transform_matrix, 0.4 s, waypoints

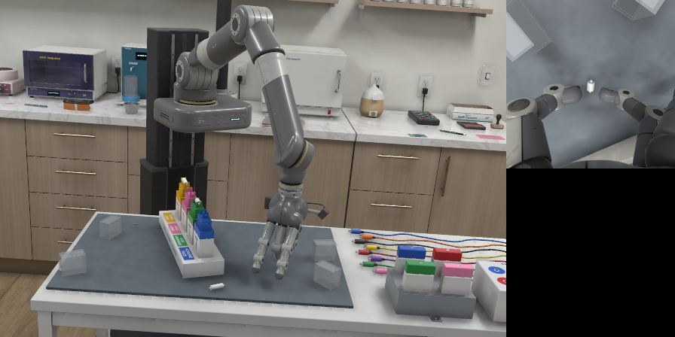R 680 -41 32, 0 0 -100, 57 -82 0, 23, tips 0 -25 158, 30 124 157, 0 22 160, -30 125 157. Base. Camera 1775 -869 697, -80 52 -30, 53 85 6
matrix: 0.820 0.573 -0.001 0.680 0.573 -0.820 0.005 -0.041 0.001 -0.005 -1.000 0.032; gripper: 0.023; thumb: 0.000 -0.025 0.158; index: 0.030 0.124 0.157; middle: 0.000 0.022 0.160; ring: -0.030 0.125 0.157
base: 0.000 0.000 0.000

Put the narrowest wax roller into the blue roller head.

matrix: 0.842 0.540 0.005 0.680 0.540 -0.842 0.000 -0.042 0.004 0.002 -1.000 0.011; thumb: 0.000 -0.024 0.158
